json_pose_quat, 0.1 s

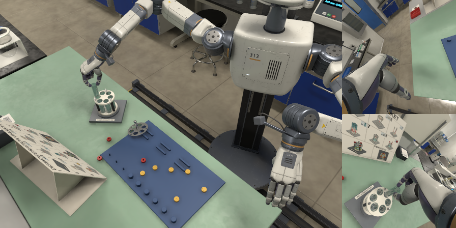R 347 -702 189, 3 -7 -100, 63 -77 8, 10, tips 15 29 124, 15 63 125, 7 45 62, -10 43 56, -22 42 51. L 608 112 230, 0 0 -100, -100 0 0, 96, tips 15 12 123, 21 -106 124, 4 -106 125, -13 -107 122, -28 -104 102. Base. Camera 1084 14 1008, -61 -28 -74, -37 93 -6
{"right": {"position": [0.347, -0.702, 0.189], "rotation": [0.040, 0.940, 0.338, 0.001], "gripper": 0.010, "thumb": [0.015, 0.029, 0.124], "index": [0.015, 0.063, 0.125], "middle": [0.007, 0.045, 0.062], "ring": [-0.010, 0.043, 0.056], "little": [-0.022, 0.042, 0.051]}, "left": {"position": [0.608, 0.112, 0.230], "rotation": [0.000, 0.707, -0.707, 0.000], "gripper": 0.096, "thumb": [0.015, 0.012, 0.123], "index": [0.021, -0.106, 0.124], "middle": [0.004, -0.106, 0.125], "ring": [-0.013, -0.107, 0.122], "little": [-0.028, -0.104, 0.102]}, "base": [0.000, 0.000, 0.000]}

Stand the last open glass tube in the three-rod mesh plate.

{"right": {"position": [0.347, -0.702, 0.191], "gripper": 0.000, "thumb": [0.015, 0.040, 0.121], "index": [0.017, 0.052, 0.122], "ring": [-0.011, 0.043, 0.056], "little": [-0.021, 0.041, 0.051]}}
